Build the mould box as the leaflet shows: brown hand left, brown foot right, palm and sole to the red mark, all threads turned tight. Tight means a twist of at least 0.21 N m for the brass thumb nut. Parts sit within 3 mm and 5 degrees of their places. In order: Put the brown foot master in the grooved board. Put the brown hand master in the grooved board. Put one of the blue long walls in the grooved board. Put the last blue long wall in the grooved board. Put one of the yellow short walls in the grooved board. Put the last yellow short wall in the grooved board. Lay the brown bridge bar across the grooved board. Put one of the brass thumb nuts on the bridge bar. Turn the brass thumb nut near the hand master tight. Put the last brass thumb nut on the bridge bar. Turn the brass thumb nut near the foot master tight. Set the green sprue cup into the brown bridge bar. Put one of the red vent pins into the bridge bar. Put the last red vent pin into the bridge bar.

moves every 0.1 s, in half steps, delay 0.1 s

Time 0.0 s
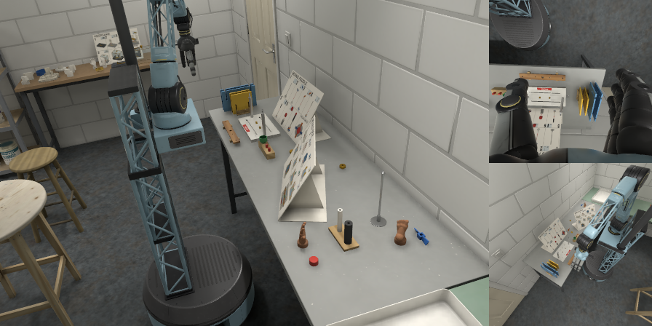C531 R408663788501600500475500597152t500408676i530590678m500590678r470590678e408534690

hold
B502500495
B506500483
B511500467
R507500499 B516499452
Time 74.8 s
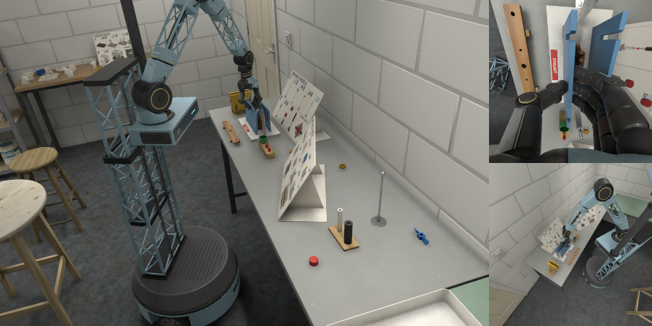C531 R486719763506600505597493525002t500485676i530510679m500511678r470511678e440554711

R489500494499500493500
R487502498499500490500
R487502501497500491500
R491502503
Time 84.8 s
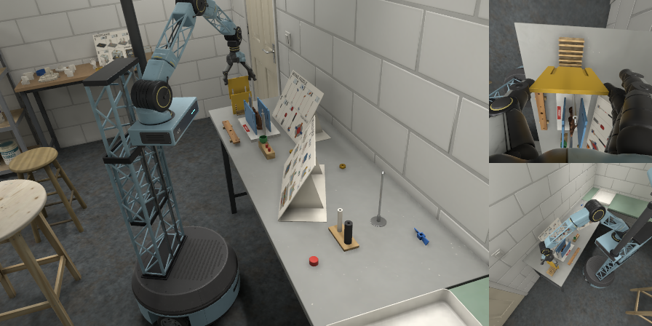C531 R469700833500600500596499526126t500423676i530596676m500571678r470596676e429573743

R500428497
R503450494
R507460485
R515460458
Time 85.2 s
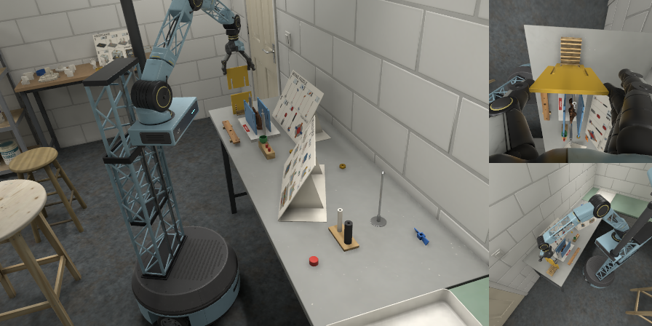C531 R469686832500600500597500526126t500422676i530595676m500571678r470595676e426566737

R523454432
R532456404
R538464387
R539474380
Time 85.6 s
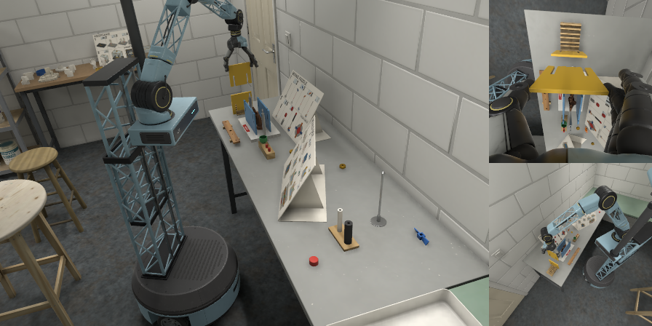C531 R475677815501600500597499526126t500422676i530595676m500571678r470595676e426556726

R541480379
R541488379
R542492377
R542498377
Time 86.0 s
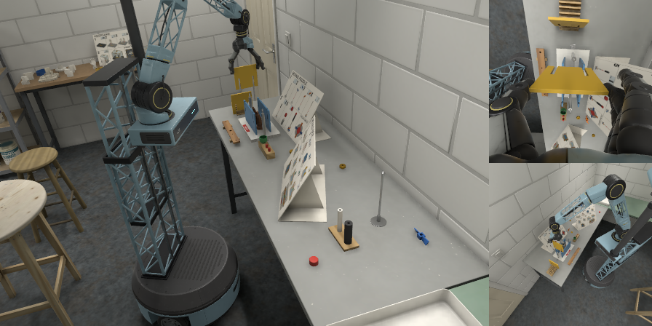C531 R484674789500600501596500526126t500422676i530595676m500571678r470595676e426546710

R542504377
R541512379
R539518383
R535526399
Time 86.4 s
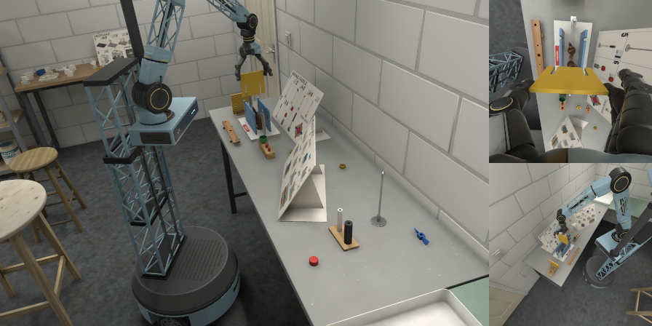C531 R493676762500600500596500526126t500422676i530595676m500571678r470595676e427540696

R529532418
R519534448
R507532473
R502532490
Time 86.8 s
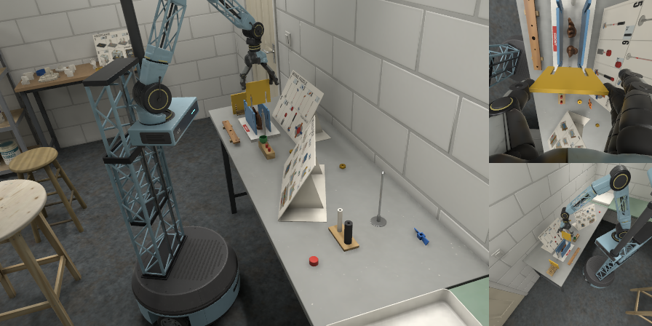C531 R498683747500600500596500526126t500422676i530595676m500571678r470595676e430539690

R500532497
R501520499
hold
hold
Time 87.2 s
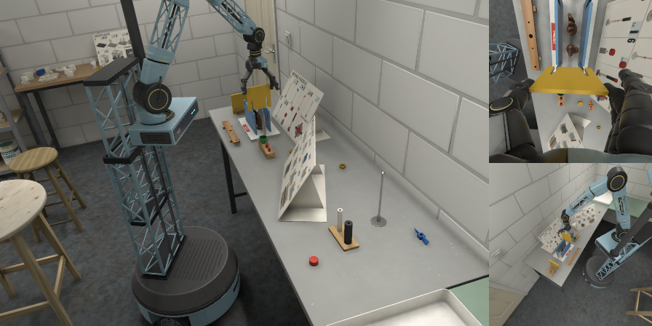C531 R499688746500600500596500526126t500422676i530595676m500571678r470595676e433541692

hold
hold
hold
hold
R500526500
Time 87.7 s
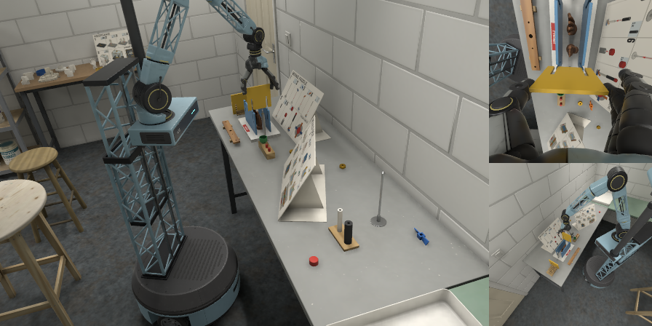C531 R499688746500600500596500526126t500422676i530595676m500571678r470595676e432541692

R501554501501500499500
R501568501e527524530
R500566500
R497554500
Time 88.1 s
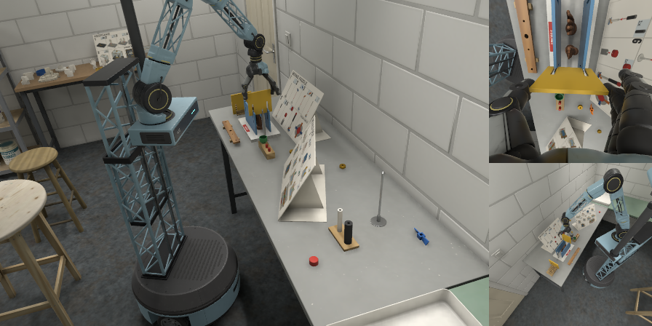C531 R499698746500600500597500526126t500422676i530595676m500571678r470595676e437544696

R499538499
R499526499
R499524499
R500536500
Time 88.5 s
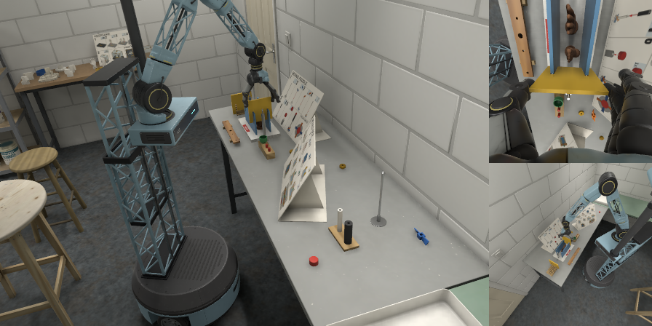C531 R499707746500600500596500526126t500422676i530595676m500571678r470595676e441548700

R500550500
R500556500
R500552500501500499500
R500538500
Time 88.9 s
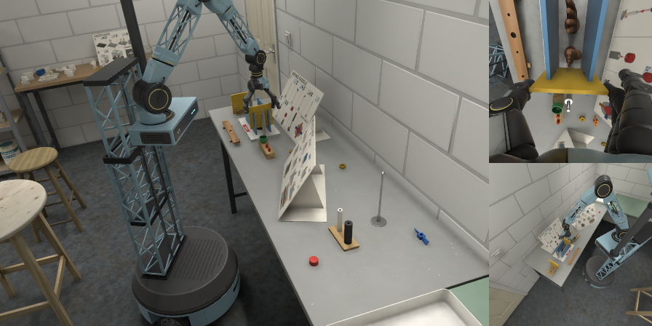C531 R499717746500600500596500526126t500422676i530595676m500571678r470595676e446554704

R500524500
hold
R500502500
hold
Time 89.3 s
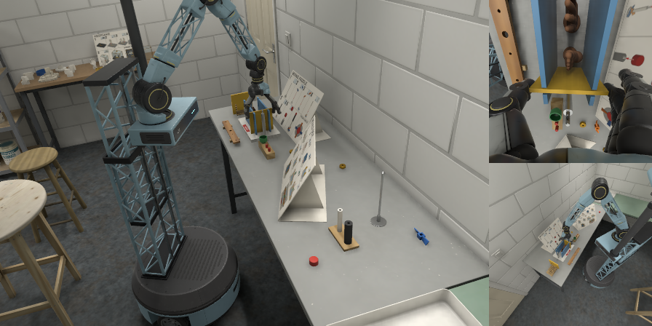C531 R499723746501600501596499526126t500422676i530595676m500571678r470595676e449557706

hold
Rt500517503m500475501
R500498500t500506501m500492501
Rt500499500m500501500
hold
Rt500499500
R499498499m500500501
Rt500498501m500502501
Rt500494501i500510495m500509500r500510495
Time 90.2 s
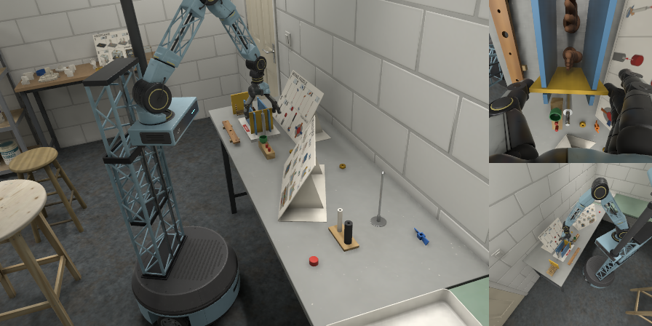C531 R499723746501600501596499526131t500420675i530595676m500574678r470595676e449557706

R500500500t500493500i500517491m500510499r500517491
Rt500495500i500519489m500507499r500517490
R500496500i500516489r500516489
R499478499t500497500i500512491m500503500r500514489
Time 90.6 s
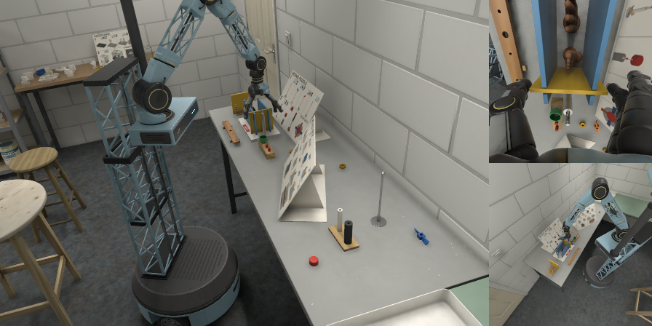C531 R499723746501600501596499526147t500413676i530610669m500583678r470609669e449557706

R499458501t500498500i500509492m500503500r500511492
R497456506t500499500i500506495
R494462514i500503497r500503498
R487462541i500505496r500501499
